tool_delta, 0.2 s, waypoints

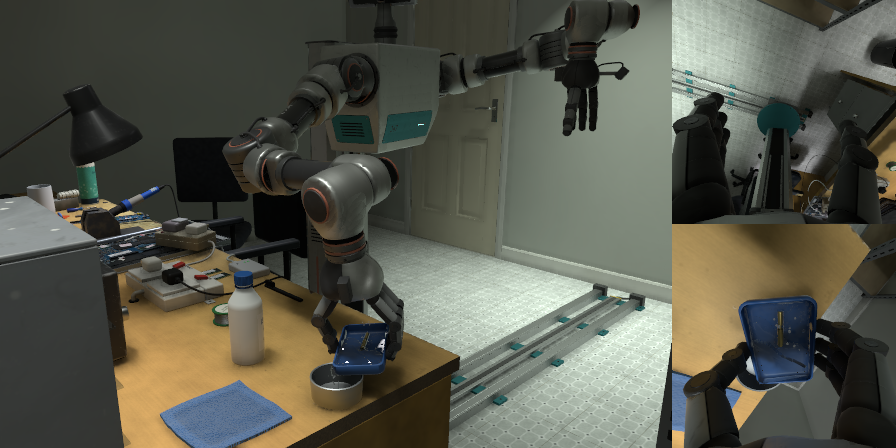R 36 377 749, 16 98 11, 97 -14 -20, 70, tips 0 -47 145, 23 41 147, 0 41 147, -23 41 147. L 546 103 1263, 0 100 0, -58 0 -82, 126, tips 0 76 145, 23 -74 147, 0 -74 147, -23 -74 147. Camera 445, 0 25 97, 100 2 0

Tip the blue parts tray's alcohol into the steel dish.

R500499498498502500486t500512499i500494499m500494499r500494499 L500500500500500500500
